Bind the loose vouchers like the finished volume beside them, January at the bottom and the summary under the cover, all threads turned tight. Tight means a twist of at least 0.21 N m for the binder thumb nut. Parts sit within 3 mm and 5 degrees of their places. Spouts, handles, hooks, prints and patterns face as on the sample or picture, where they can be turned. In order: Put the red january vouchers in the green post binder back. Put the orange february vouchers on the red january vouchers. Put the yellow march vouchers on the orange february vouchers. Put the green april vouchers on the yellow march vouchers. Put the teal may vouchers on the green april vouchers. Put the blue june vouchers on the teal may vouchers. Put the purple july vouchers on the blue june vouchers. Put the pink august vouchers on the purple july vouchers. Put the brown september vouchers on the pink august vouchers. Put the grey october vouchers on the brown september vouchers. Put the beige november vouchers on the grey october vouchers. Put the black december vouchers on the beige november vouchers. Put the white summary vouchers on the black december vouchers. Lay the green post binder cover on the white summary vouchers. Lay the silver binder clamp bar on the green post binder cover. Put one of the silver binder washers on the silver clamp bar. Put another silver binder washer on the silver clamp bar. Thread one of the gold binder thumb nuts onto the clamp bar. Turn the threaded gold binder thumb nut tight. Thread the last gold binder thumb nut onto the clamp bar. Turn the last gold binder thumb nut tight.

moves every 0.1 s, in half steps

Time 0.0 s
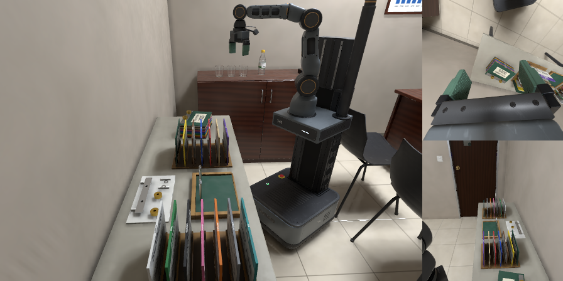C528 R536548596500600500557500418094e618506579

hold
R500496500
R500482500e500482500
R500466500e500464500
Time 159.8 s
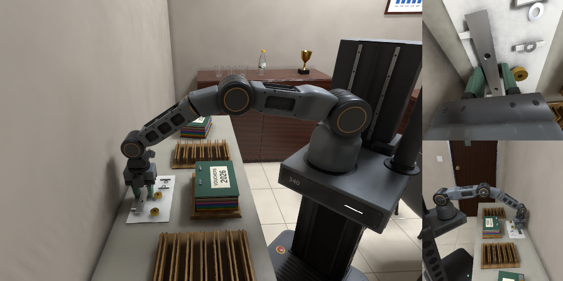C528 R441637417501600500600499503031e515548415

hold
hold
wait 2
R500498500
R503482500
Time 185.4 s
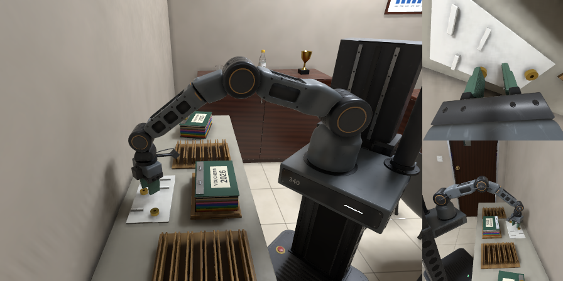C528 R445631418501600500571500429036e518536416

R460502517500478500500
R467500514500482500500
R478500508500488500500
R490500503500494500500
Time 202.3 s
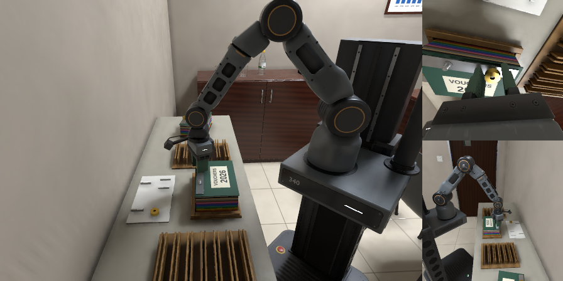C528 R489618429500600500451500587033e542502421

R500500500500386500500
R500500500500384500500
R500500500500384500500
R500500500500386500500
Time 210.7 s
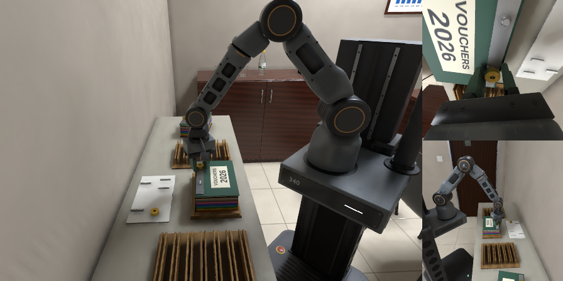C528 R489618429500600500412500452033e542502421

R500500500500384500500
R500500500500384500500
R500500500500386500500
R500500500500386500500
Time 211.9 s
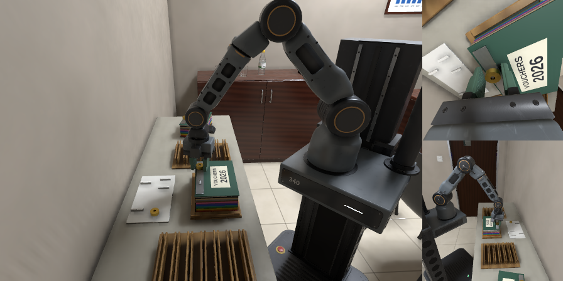C528 R489618429501600500599499486033e542502421

R500498500500384500500
R500500500500386500500
R500500500500386500500
R500500500500384500500
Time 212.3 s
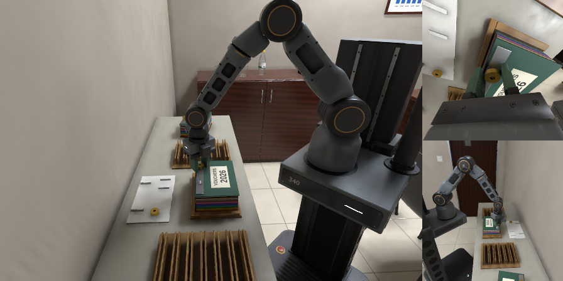C528 R489618429501600500577500564033e542502421

R502500499500392500500
R500500500500432500500
R500500500500474500500
hold
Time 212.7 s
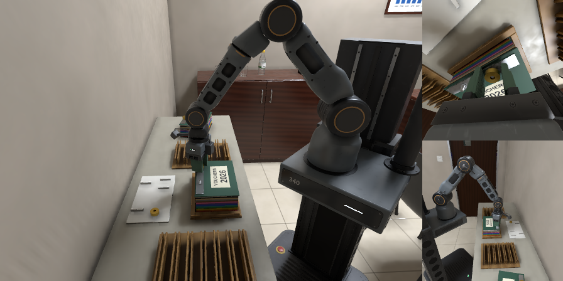C528 R489618429500600500535500594033e542502421

R500500500500500500491
hold
hold
hold
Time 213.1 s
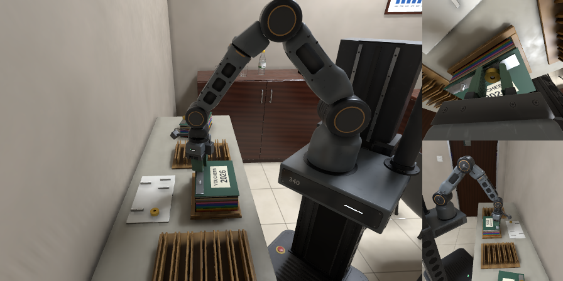C528 R489618429500600500535500594027e542502421

R500500500500500500491
hold
R500500500500508500500
R500500500500546500500
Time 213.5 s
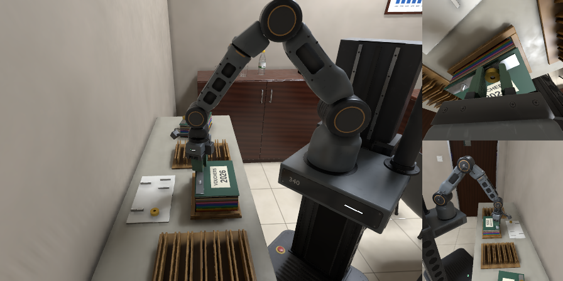C528 R489618429500600500537500593026e542502421

R500500500500588500500
R500500500500612500500
R500500500500616500500
R500500500500616500500
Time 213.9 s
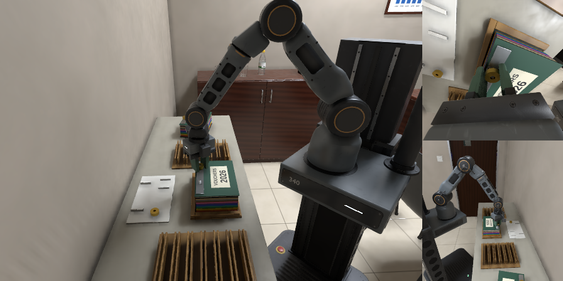C528 R489618429501600500589499546026e542502421

R500500500500614500500
R500500500500614500500
R500500500500616500500
R500500500500616500500
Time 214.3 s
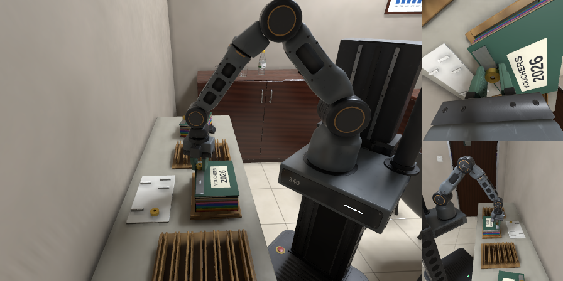C528 R489618429501600500594499465025e542502421

R500500500500616500500
R500500500500616500500
R500500500500614500500
R500500500500614500500
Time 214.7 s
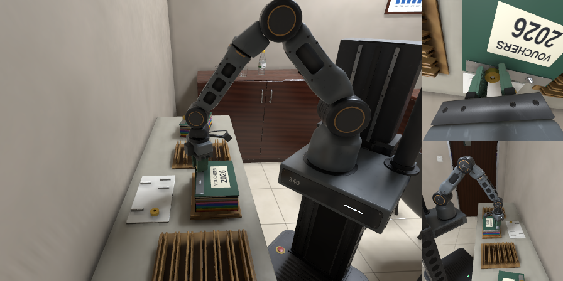C528 R489618429501600500537500407025e542502422

R500500500500616500500
R500498500500616500500
R500498500500614500500
R500498500500614500500
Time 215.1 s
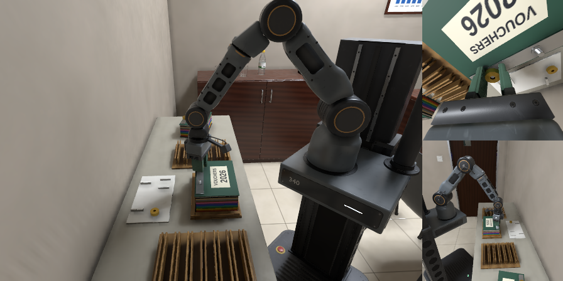C528 R489618429500600500456500410025e542502421

R500498500500616500500
R500498500500616500500
R500498500500616500500
R500498500500616500500
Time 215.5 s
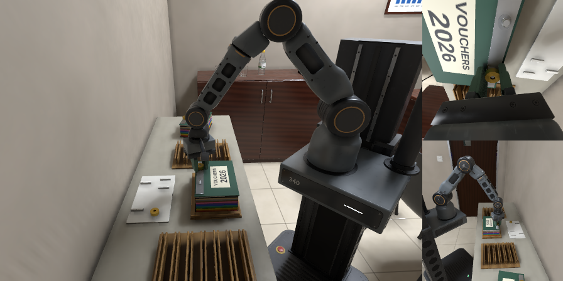C528 R489618429500600500404500472025e542502421

R500498500500616500500
R500498500500616500500
R500498500500616500500
R500498500500616500500
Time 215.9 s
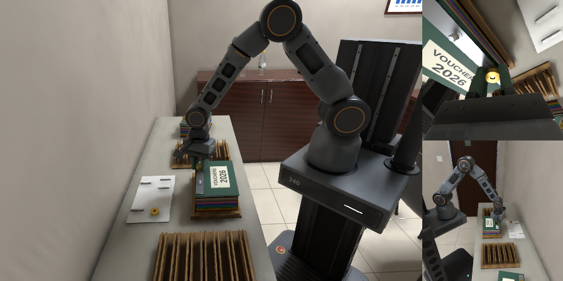C528 R489618429500600500414500552025e542502421

R500498500500616500500
R500498500500616500500
R500498500500608500510
R500498500500570500508
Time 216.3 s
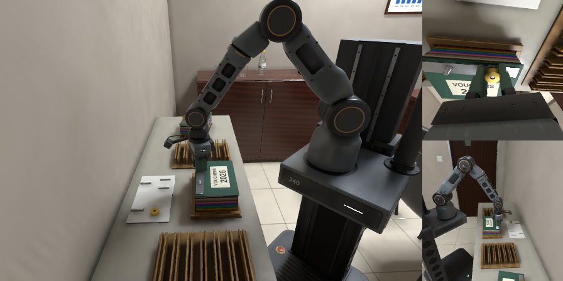C528 R489618429500600500479500598025e542502421

hold
hold
hold
hold
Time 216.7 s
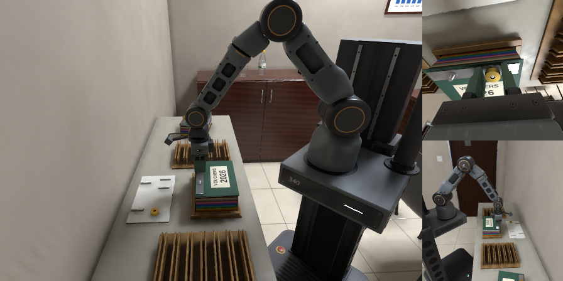C528 R488618429500600500491500600033e542502421

hold
hold
R500500500500454500500
R500500500500408500500
R500500500500388500500
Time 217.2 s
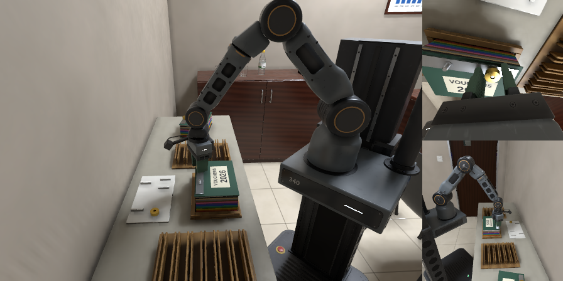C528 R488618429500600500451500587033e542502421

R500500500500386500500
R500500500500384500500
R500500500500384500500
R500500500500384500500
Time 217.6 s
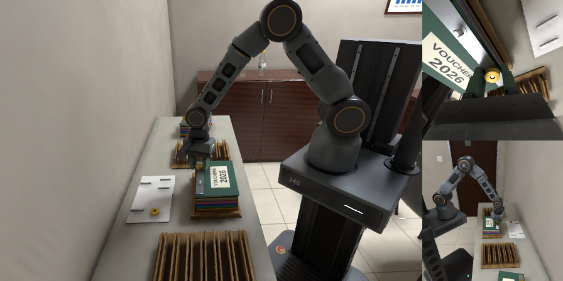C528 R488618429500600500403500522033e542502421

R500500500500386500500
R500500500500386500500
R500500500500384500500
R500500500500384500500
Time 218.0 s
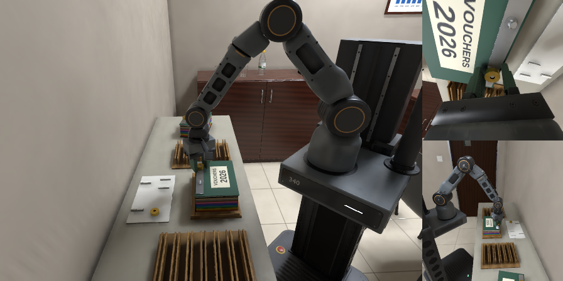C528 R488618429500600500418500443033e542502421

R500500500500386500500
R500500500500384500500
R500500500500384500500
R500500500500386500500
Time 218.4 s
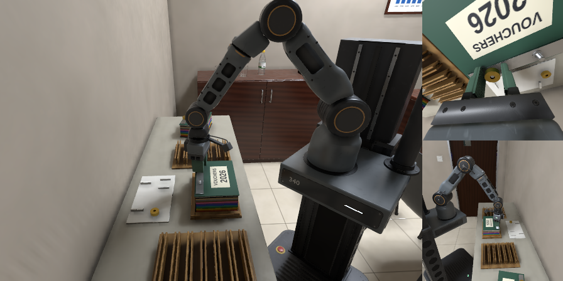C528 R489618429500600499487500401033e542502422

R500500500500386500500
R500498500500384500500
R500498500500384500500
R500500500500384500500
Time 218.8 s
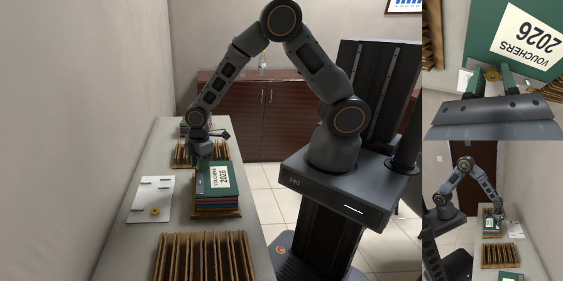C528 R488618429500600499565499424033e542502422

R500500500500384500500
R500500500500386500500
R500500500500386500500
R500500500500384500500
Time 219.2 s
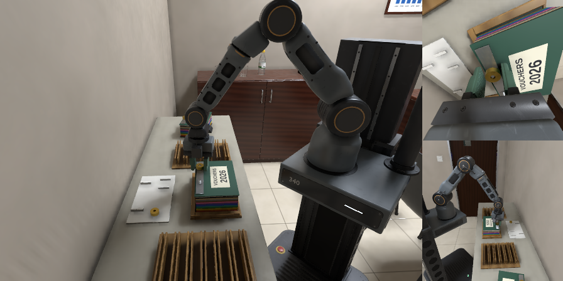C528 R488618429501600500600499497033e542502422

R500500500500384500500
R500500500500386500500
R500500500500384500500
R500500500500384500500
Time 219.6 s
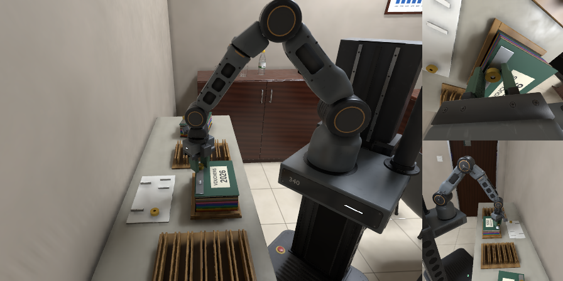C528 R488618429501600500569499572033e541502421

R500500500498392501500
R502500499498432501500
R500500500500474500500
R500500500
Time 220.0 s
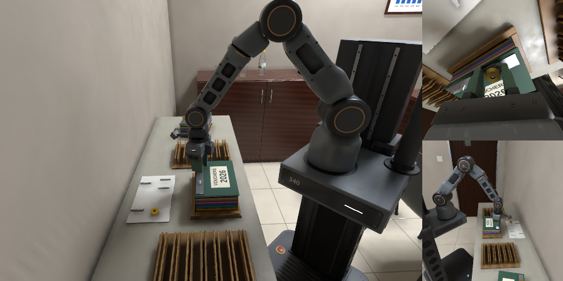C528 R488618429501600500535500594033e542502421

R500500500500500500491
hold
hold
hold
R500500500500500500491
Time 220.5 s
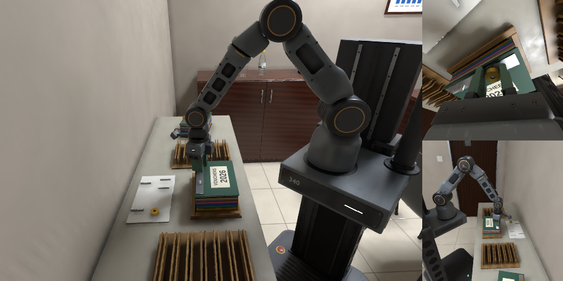C528 R489618429501600500535500594027e542502421

hold
R500500500500508500500
R500500500500544500500
R500500500500584500500
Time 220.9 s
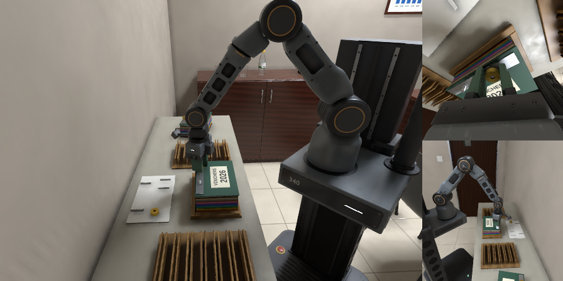C528 R489618429501600500546500589027e542502421

R500500500500606500500
R500500500500610500500
R500500500500610500500
R500500500500610500500
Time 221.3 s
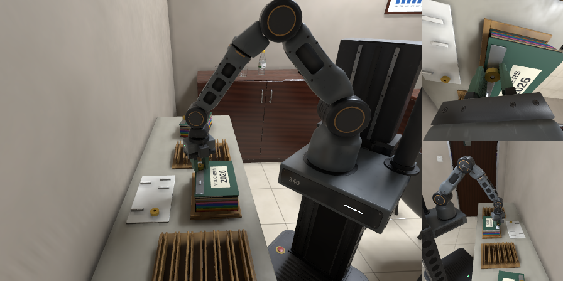C528 R489618429500600500595500531026e542502422

R500498500500608500500
R500498500500610500500
R500498500500610500491
R500498500500610500500
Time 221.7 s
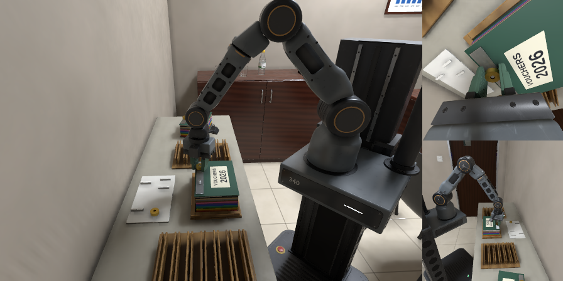C528 R489618429500600500589500455025e542502422

R500498500500610500500
R500498500500610500500
R500498500500610500500
R500498500500610500500
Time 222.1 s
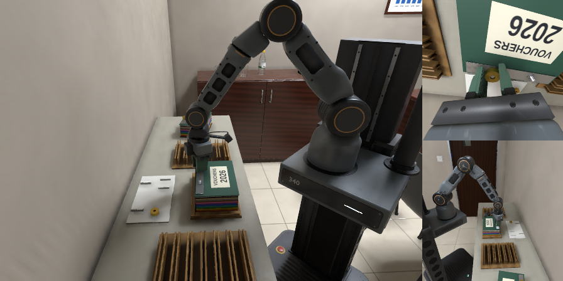C528 R489618429500600500531500405025e542502421

R500498500500610500500
R500498500500610500500
R500498500500610500500
R500498500500610500500
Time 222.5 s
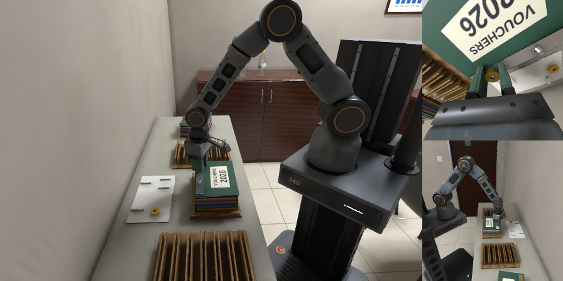C528 R489618429500600500455500411025e542502421

R500498500500612500500
R500498500500612500500
R500498500500612500500
R500498500500610500491
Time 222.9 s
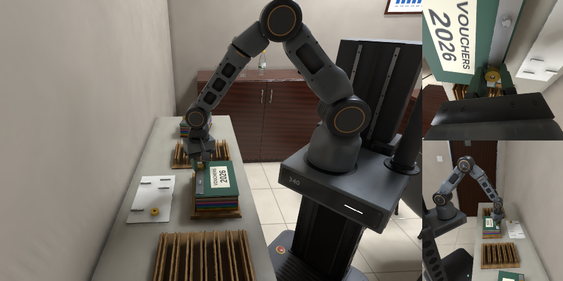C528 R489618429500600500405500470028e542502421

R500500500500612500500
R500500500500612500500
R500500500500610500500
R500500500500604500500
